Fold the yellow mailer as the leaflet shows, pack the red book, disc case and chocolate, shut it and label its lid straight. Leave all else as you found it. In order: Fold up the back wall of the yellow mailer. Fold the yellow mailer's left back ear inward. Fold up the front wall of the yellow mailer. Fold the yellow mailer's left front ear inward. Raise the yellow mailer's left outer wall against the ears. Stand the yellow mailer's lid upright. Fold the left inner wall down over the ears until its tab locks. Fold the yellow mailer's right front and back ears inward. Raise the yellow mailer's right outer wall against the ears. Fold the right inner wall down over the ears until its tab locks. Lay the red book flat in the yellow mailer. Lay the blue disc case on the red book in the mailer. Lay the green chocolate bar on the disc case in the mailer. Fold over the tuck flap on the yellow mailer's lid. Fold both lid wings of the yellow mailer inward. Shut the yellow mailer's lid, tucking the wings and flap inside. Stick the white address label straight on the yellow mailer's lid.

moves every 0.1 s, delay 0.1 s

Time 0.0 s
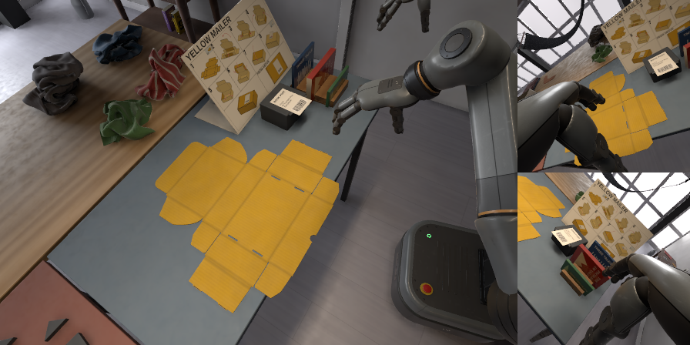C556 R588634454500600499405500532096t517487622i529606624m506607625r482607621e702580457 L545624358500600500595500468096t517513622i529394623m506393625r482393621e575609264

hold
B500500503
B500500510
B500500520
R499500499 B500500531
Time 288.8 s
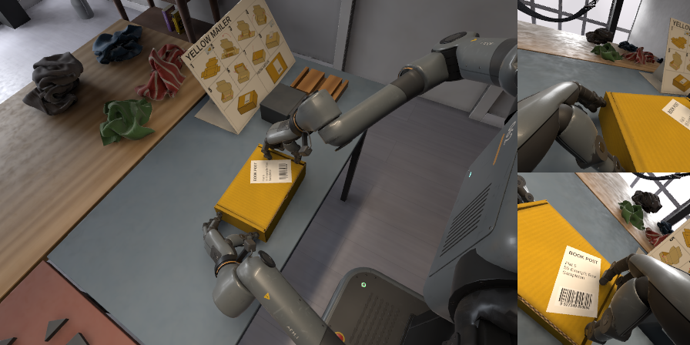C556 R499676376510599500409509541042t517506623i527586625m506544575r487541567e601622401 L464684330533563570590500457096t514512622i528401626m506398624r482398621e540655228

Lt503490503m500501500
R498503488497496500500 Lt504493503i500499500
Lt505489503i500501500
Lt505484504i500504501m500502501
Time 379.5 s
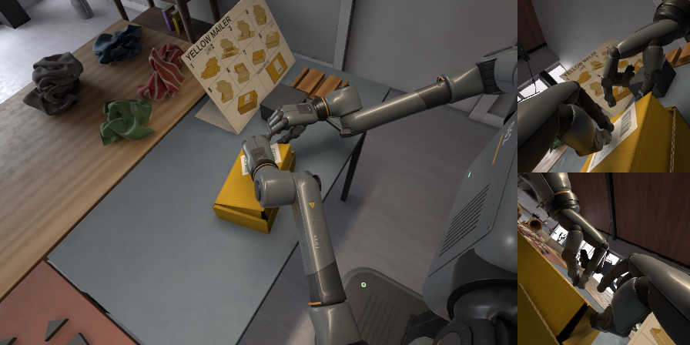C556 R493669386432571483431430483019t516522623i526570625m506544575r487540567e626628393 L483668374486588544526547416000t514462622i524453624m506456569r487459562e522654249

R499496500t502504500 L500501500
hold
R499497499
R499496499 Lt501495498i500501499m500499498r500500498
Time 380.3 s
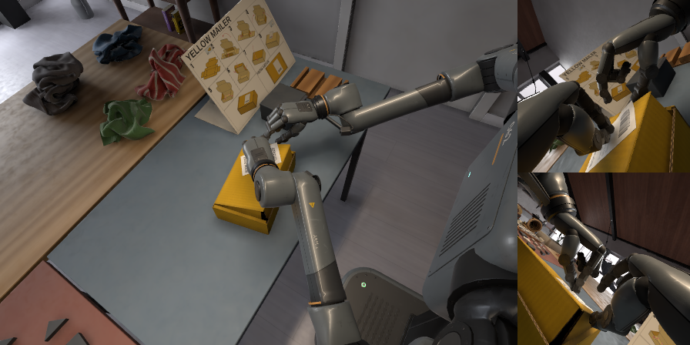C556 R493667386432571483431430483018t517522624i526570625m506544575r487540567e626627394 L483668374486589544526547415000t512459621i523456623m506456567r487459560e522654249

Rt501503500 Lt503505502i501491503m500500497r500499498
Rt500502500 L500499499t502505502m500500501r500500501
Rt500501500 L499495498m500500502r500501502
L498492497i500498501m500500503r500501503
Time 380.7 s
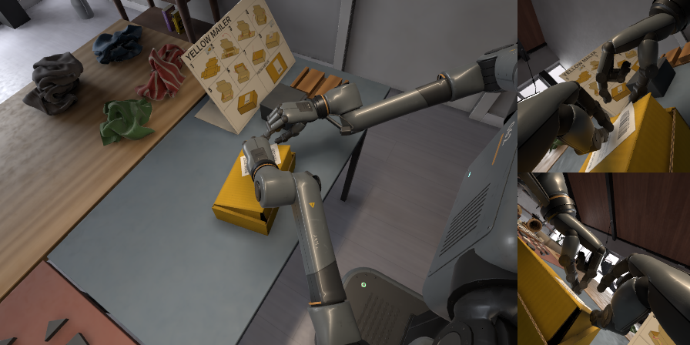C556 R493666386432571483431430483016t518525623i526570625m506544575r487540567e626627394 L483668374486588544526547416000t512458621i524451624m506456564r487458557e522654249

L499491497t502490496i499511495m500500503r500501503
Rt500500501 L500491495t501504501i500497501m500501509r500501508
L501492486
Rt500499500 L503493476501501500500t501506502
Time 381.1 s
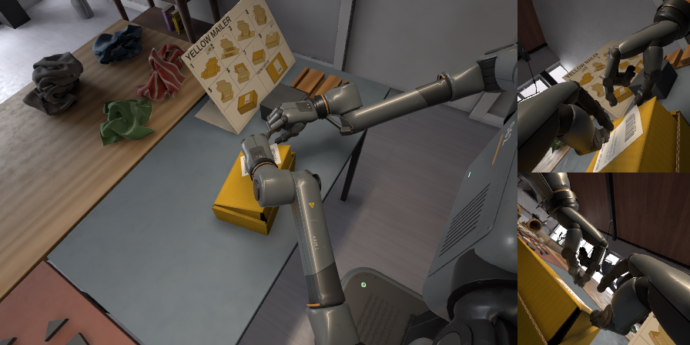C556 R493666386432571483431430483017t517524624i526570625m506544575r487540567e626627394 L482665373486588544526547416000t513458621i524451624m506456569r487459562e521654248

L504493471t501503501i500499501
L504494472500501500500t501501501i500501500
L502501483t501500501
L500506495t502492497i499513494m500500499r500500499
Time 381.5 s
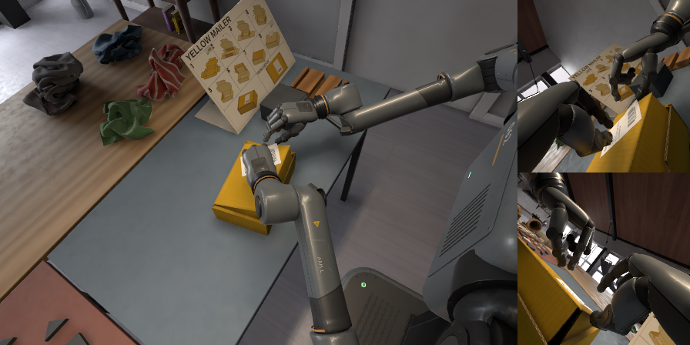C556 R493666386432571483431430483018t517523624i526570625m506544575r487540567e626627394 L484662362486588545525547416000t515464623i524446626m506457575r487460567e522654237

R499500501 L500508500t504479491i498524487m500500497r500500497
L500508500t505470484i498531480
R500499499 L500505500t504479490i498521487m500500497r500500497
R500498499500499501500 Lt504489495i499512493m500500497r500500497
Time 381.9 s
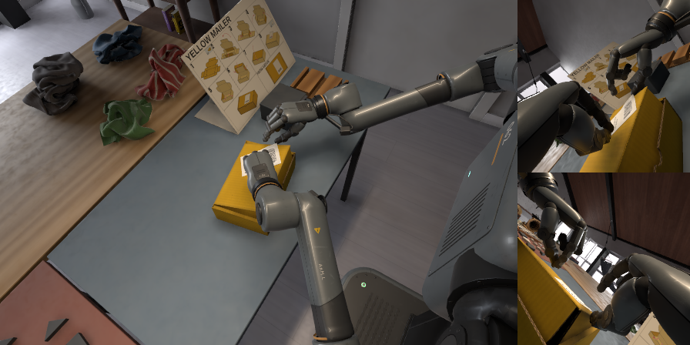C556 R492666386432571483431430483018t517523624i526570625m506544575r487540567e626627394 L484665360486588545525547415000t513459621i523455622m506457573r487460565e523654235

R499497499500498501500 L500500500t503504502i500495503m500500497r500500497
R498497499500498500500 Lt503511504i501488506m500500497r500500497
R498497498500497500500 Lt503511504i501489506m500500497r500500497
R499497498500495500500t501500500 Lt503510503m500500497r500499498
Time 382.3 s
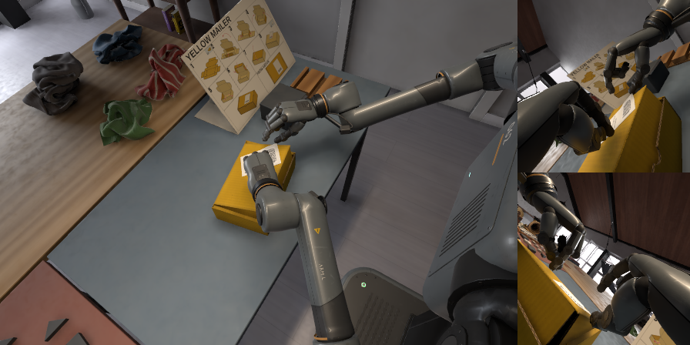C556 R492665386432571481432429482018t516522624i526570625m506544575r487540567e625626395 L484665360486588545525547415000t512454618i523460620m506457569r487459561e523654235

R498497498500494500500 Lt502509503m500499498
R498498498500494499500 Lm500499500r500499501
R498498498500495500500 Lt502507502m500500502
R499498498500495500500 Lt501507502
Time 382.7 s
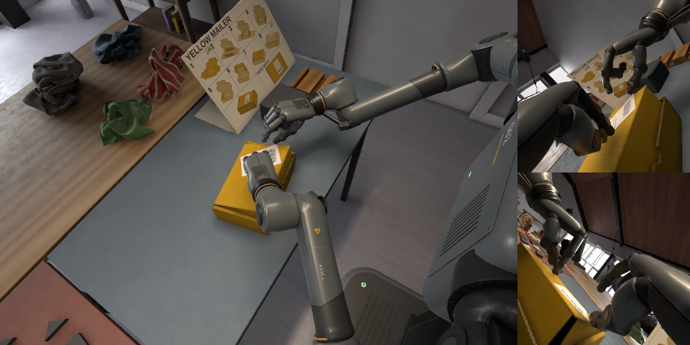C556 R491664385434571476433429476018t517523624i526570625m506544575r487540567e622621399 L484665360486588545525547415000t512456619i523459621m506456566r487459559e523654235

R499498498500495500500 Lr500500501
R498498498500496500500 Li501491503
R498499498500496500500 Lt501507502
R498498499500496500500
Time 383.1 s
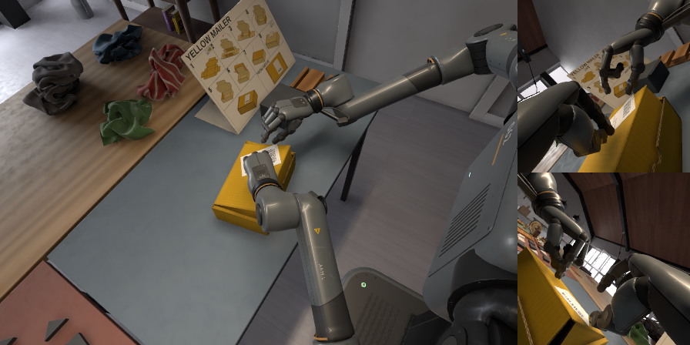C556 R491663384435571471435429471018t517523624i526570625m506544575r487540567e619618401 L484665360486588545525547415000t511457619i523458621m506456568r487458561e523654235

R499499499 Lt500507502
hold
Lt502489496i499512495m500500501r500501501
R500500499500499500500 Lt504476490i498524487m500500499r500500499
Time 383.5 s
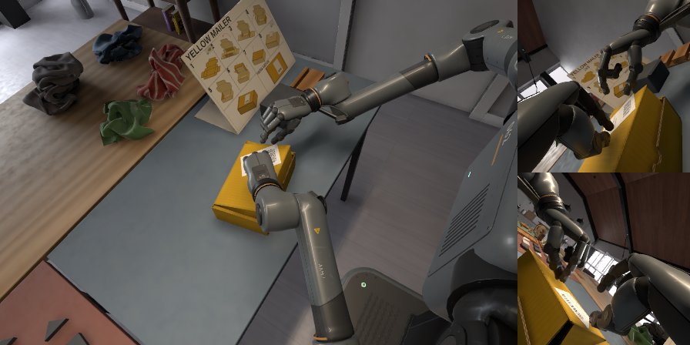C556 R490663383436571469436429469018t517523624i526570625m506544575r487540567e617617402 L484665360486588545525547415000t512463621i524450624m506456568r487458561e523654235

Lt506472487i498528482m500499498r500500498
Lt505483493i499517490m500500497
R501499501t499496500i500503500 Lt504498500i500499500m500500497r500499497
R506496504t500491500i501509500 Lt503507504i501490505m500500497
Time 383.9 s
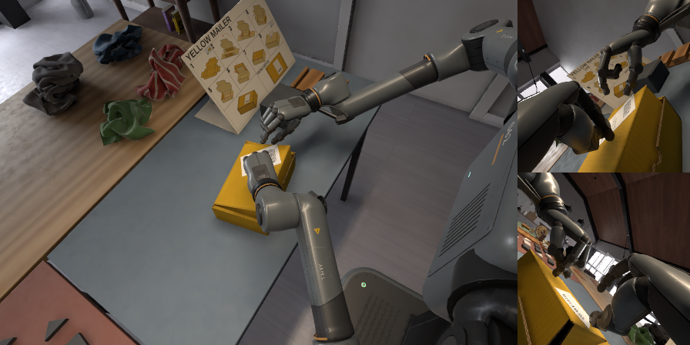C556 R490663383437571468437429469018t517523624i526570625m506544575r487540567e617617402 L484665360486588545525547415000t511448615i522468615m506455567r487458560e523654235

R511494506t499486500i501514500 Lt502513507i501485507r500499498
R513494508t500483500i502517500 Lt501513506i501486507m500499498r500499498
R512495508t500482500i502517500 Lm500500501r500500501
R511496509500499499500t501484500i502517500 Lm500501503r500501503
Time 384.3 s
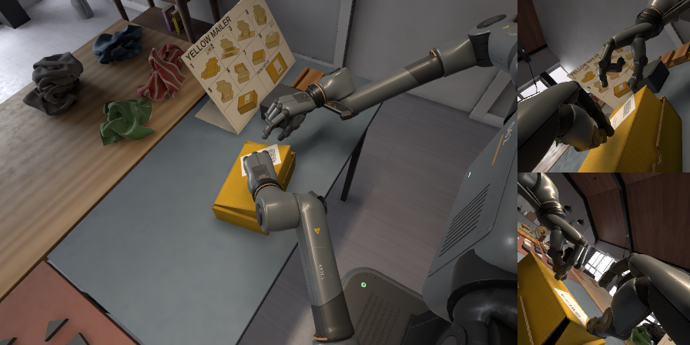C556 R494661386437571468437429469038t517510624i527584625m506544575r487540567e620614403 L484665360486588545525547415000t511455620i523459620m506455564r486457557e523654235

R510498509501498498500t500487499
R508503508502496498500 Li500497501m500501503r500501503
R506506508502495497500 Lt502489496i499511494m500500502
R506507508502494496500 Lt504476489i498524486m500500501
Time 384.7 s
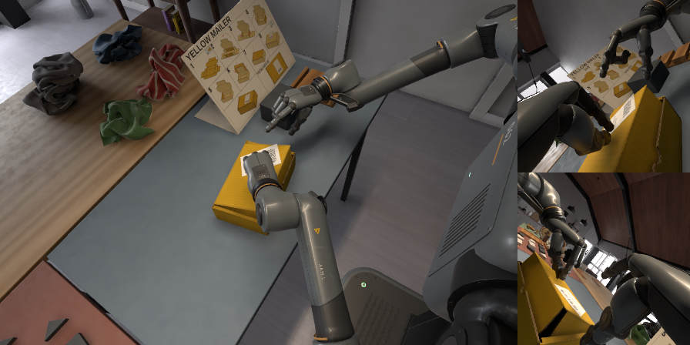C556 R499661390439572468436431465064t517492623i529601625m506544575r487540567e622610404 L484665360486588545525547415000t512462622i524451624m506456567r487458560e523654235

R506507508502494496500 Lt505471485i498528482m500499498r500500498
R505507508502495497500 Lt505482491i499517489m500500497
R505507508502495497500 Lt503498500i500500499m500500497r500499497
R506507507503494496500 Lt503507505i501490505m500500497r500499497
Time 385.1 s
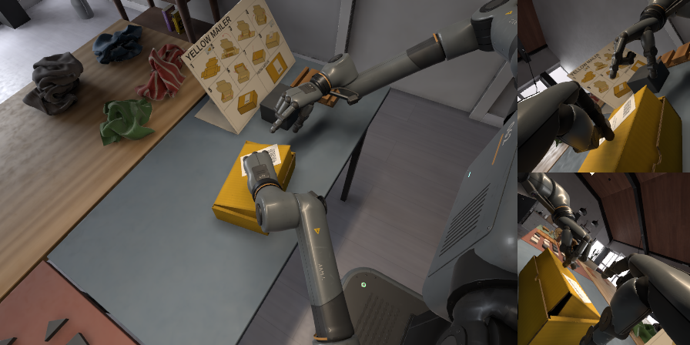C556 R501664393446577465436436458065t517491623i529601625m506544575r487540567e619606406 L484665360486588545525547415000t511448616i522468615m506455567r487459559e523654235

R506507508503494496500 Lt501514507i501484508
R505507508502494497500 Lm500500498r500499499
R505507507502494497500 Lm500501501r500500501
R505507507503495496500 Lm500501503r500501503
